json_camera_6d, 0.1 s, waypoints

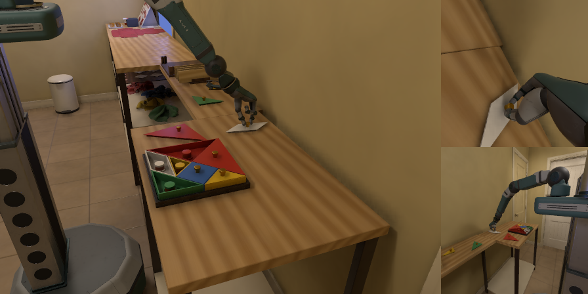R 100 -95 1215, 10 97 21, 89 -19 41, 4, tips 15 33 124, 16 60 125, 6 44 66. Base. Camera 532, -1 -88 -48
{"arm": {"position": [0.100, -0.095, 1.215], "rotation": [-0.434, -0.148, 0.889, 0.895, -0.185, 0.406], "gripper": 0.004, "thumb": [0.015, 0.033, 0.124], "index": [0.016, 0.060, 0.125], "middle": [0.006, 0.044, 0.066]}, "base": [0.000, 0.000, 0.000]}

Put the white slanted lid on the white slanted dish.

{"arm": {"position": [0.101, -0.094, 1.214], "rotation": [-0.218, -0.359, 0.907, 0.976, -0.065, 0.209], "gripper": 0.000, "thumb": [0.016, 0.041, 0.122], "index": [0.017, 0.053, 0.123], "middle": [0.006, 0.044, 0.063]}, "base": [0.000, 0.000, -0.001]}
